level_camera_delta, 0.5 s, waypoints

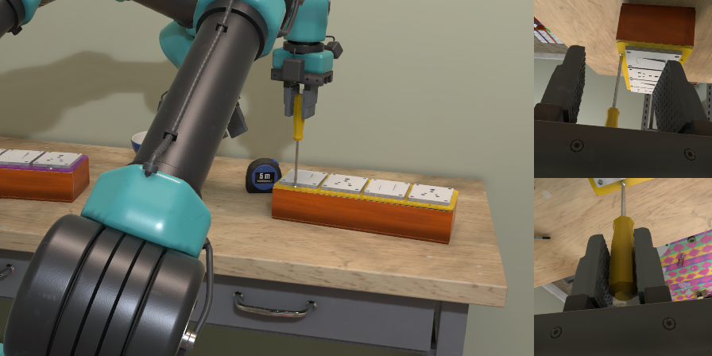R 68 297 1319, -1 100 1, 90 1 -44, 20. L -61 359 1385, 43 85 -31, 53 4 85, 57. Camera 506, 1 31 95, 100 -3 0

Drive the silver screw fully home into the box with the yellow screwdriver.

R499504501499504499480 L500499500
